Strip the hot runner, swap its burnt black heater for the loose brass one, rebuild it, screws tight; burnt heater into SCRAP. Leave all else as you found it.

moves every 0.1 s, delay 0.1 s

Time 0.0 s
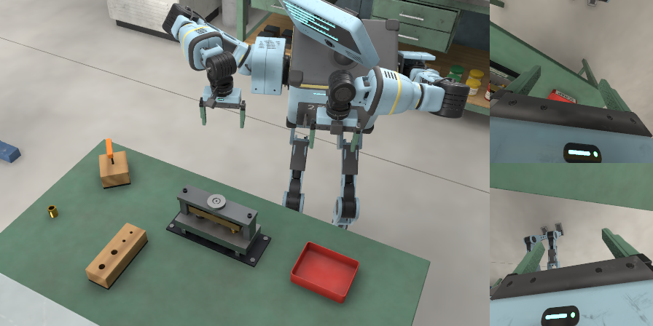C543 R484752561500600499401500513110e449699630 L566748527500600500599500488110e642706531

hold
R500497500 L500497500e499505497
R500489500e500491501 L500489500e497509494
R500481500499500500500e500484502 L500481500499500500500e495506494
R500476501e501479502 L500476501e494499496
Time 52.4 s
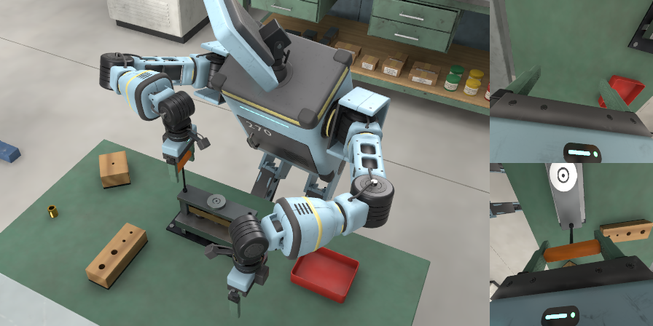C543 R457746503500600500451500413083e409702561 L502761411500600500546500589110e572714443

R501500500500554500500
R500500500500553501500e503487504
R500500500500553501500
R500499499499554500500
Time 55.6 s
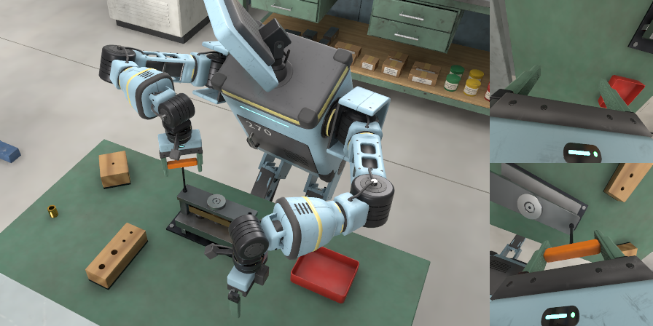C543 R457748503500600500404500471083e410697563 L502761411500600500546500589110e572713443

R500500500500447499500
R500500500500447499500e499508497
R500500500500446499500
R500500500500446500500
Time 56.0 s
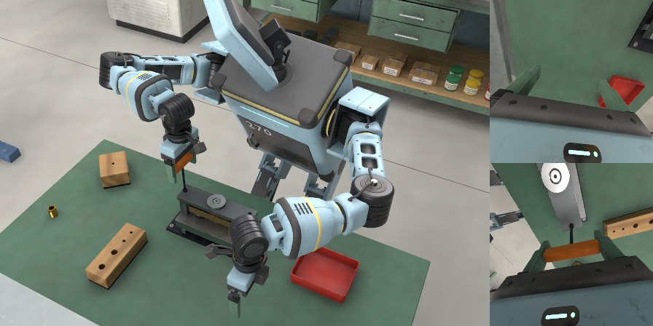C543 R457748503500600500456500410083e408702561 L502761411500600500546500589110e572713443

R500500499500446500500e499508497
R500500499500447499500
R500500499500447499500
R500500499500446499500
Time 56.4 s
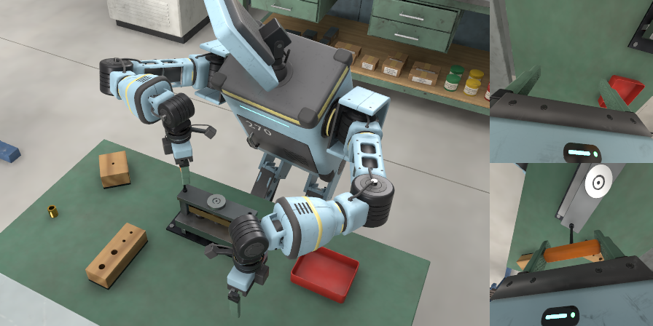C543 R457748503500600501536500407083e408706560 L502761411500600500546500589110e572713443

R500500499500446499500e499506499
R500500499499446499500
R500500500499446499500
R500500499499447499500
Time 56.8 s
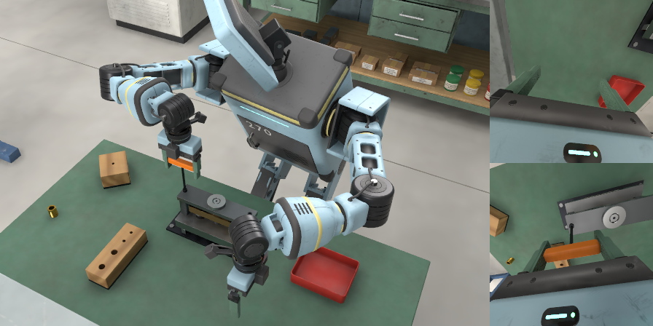C543 R457748503500600501593500463083e408710559 L502761412500600500546500589110e572713443

R500499499500451499500e501505497
R500496499500469500500
R501494499499493500500e501488503 Le500499500
R500495500499521500500e500482507
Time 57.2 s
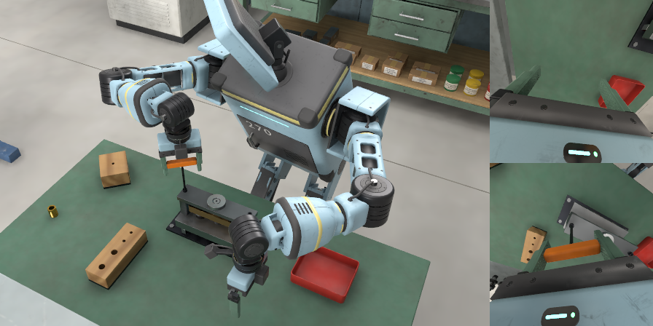C543 R457747503500600501598500519083e408713558 L502761411500600500546500589110e572713443

R500498501499543500500e500484507
R500500501500552500500
R500500500500553500500
R500500500500554501500e502489503
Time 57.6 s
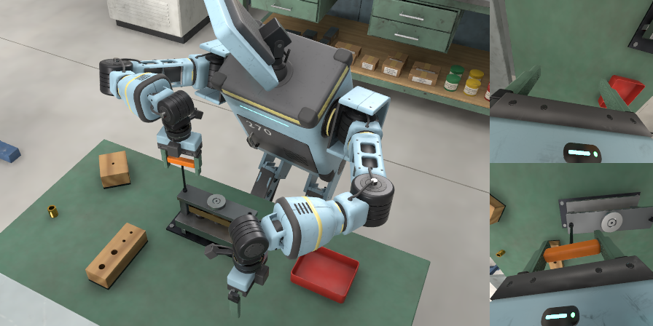C543 R457746503500600500590500457083e408706560 L502761411500600500546500589110e572713443

R500500500500554501500
R501500500500553500500
R501499500500553500500e501490504
R500500500500554501500
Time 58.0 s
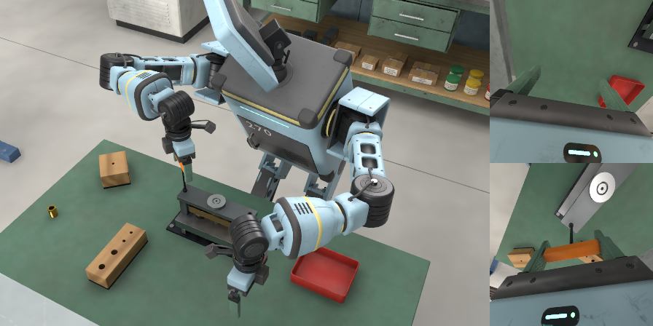C543 R457746503500600500530500405083e408703561 L502761411500600500546500589110e572713443

R500500500500554501500e502487505
R500500500500553500500
R500499500499553500500
R500500500500553501500
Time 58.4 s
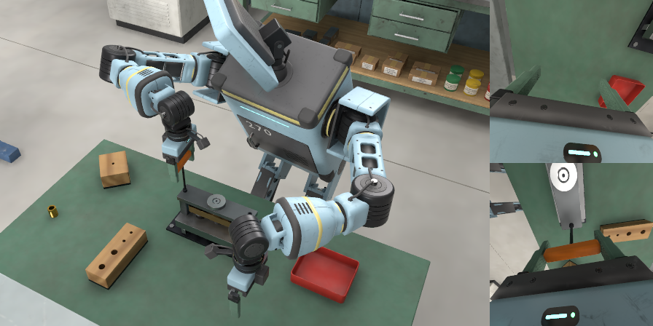C543 R457746503500600500451500413083e410697563 L502761411500600500546500589110e572713443

R500500500500552501500
R501500499500552500500
R500500500499553500500e504488504
R500500500499553501500
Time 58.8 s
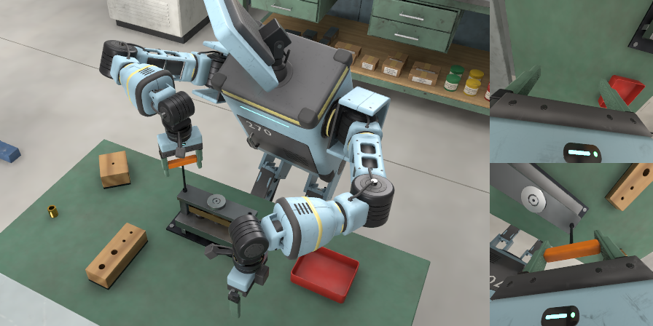C543 R458746503500600500403500475083e411694563 L502761411500600500546500589110e572713443

R500499500500553501500
R500500500500554500500e506487503
R499500500499554500500
R500499500499554500500e506486505
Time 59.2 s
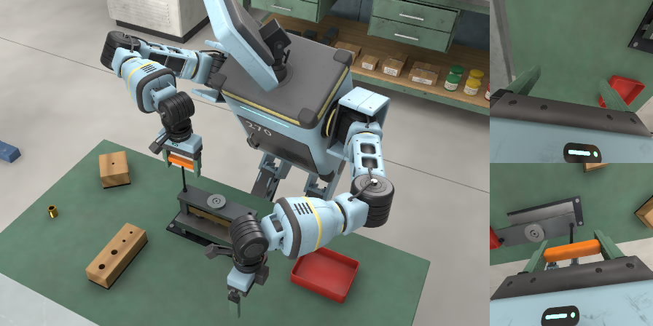C543 R457746503500600500416500554083e413688565 L502761411500600500546500589110e572713443

R500500500500553500500
R500500500500553500500e509485503
R499500500500554501500
R499499500500554501500
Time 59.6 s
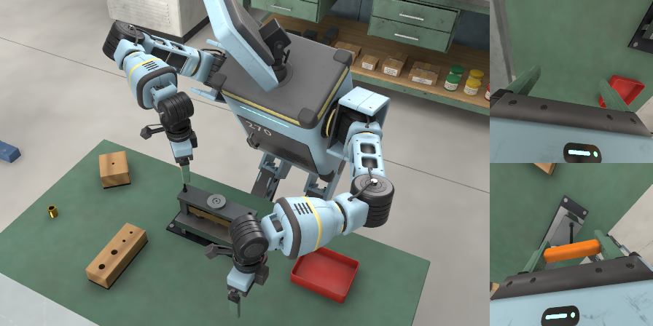C543 R457746502500600500482500598083e416682567 L502761411500600500546500589110e572713443

R500500500499551500500e509486504
R500501500499533500500
R500502500500512500500e499502499
R500504500
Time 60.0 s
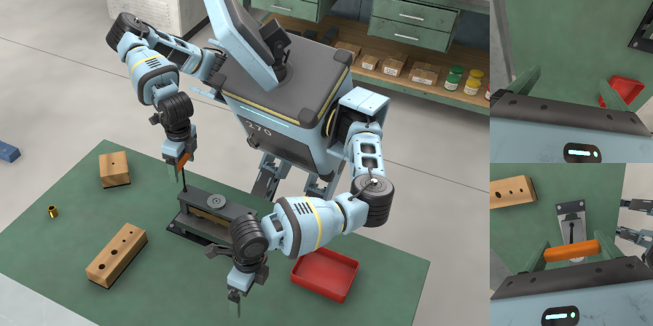C543 R457746503500600500541500591083e419677568 L502761411500600500546500589110e572713443

R499505500e494509497
R500504500e495508498
hold
hold
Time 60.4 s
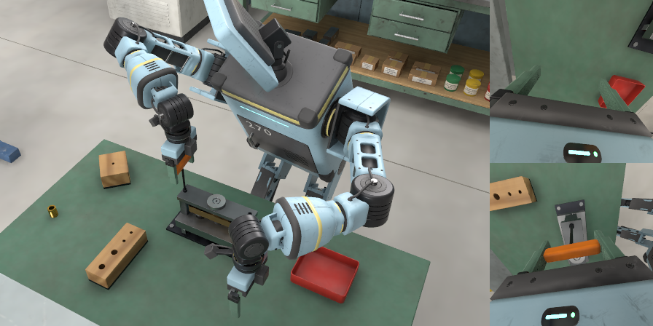C543 R457748503500600500541500591083e417680567 L502761411500600500546500589110e572713443

hold
R501501500500477500500e493512496
R501501499500454500500e487523493
R500501499500447499500
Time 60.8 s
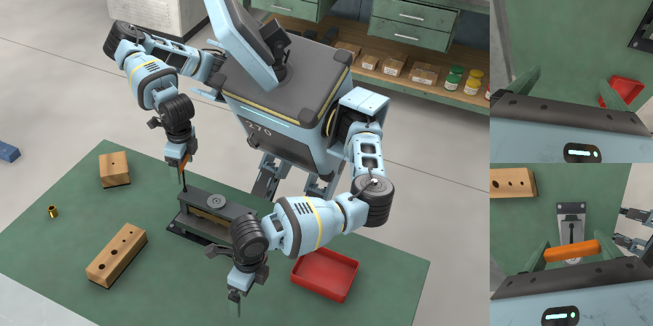C543 R457748503499600500518500598083e416682567 L502761411500600500546500589110e572713443

R500500499500446498500
R500500499500446499500e494514497
R501500500500446499500
R501500500500446499500e495511498
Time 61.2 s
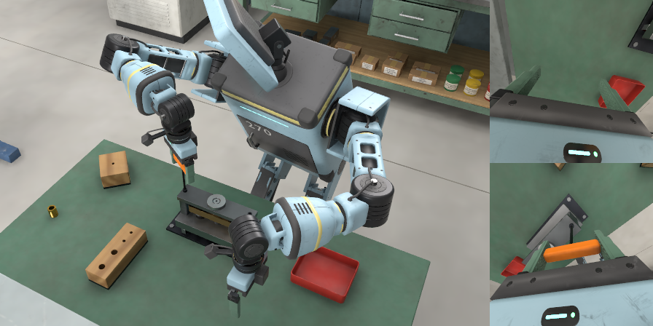C543 R457748503500600501441500580083e412690564 L502761411500600500546500589110e572713443

R500500500500447499500
R500500500500447499500
R501500499500446499500e497509498
R501500499500447499500e499503499
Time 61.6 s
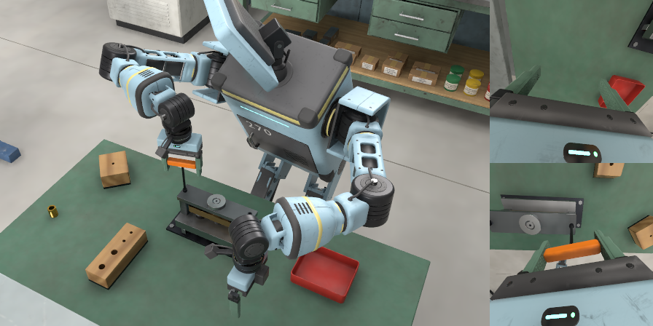C543 R457748503500600500401500511083e410696563 L502761411500600500546500589110e572713443

R501500500500449500500
R501500500499448499500
R500500500500447499500e497511498
R500500499500446499500
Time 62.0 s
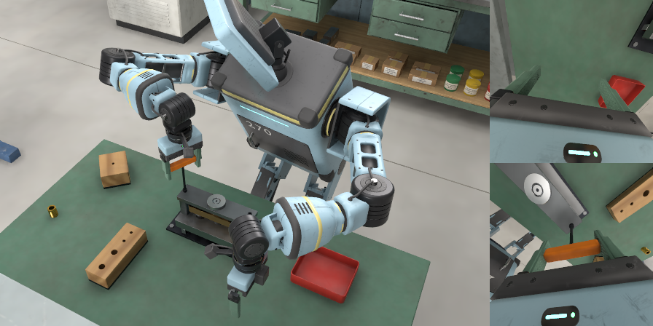C543 R457748503500600500423500437083e409699562 L502761411500600500546500589110e572713443

R500500499500446499500e498509498
R500500500500447499500
R500500500500447499500
R500500500500446499500e499509497
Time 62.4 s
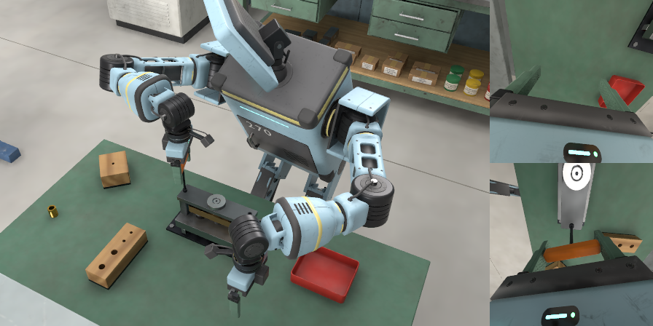C543 R457748503500600500493500400083e408703561 L502761411500600500546500589110e572713443

R500500499500446499500
R501500500500446499500e499507498
R500500500500446499500
R500500499500446499500
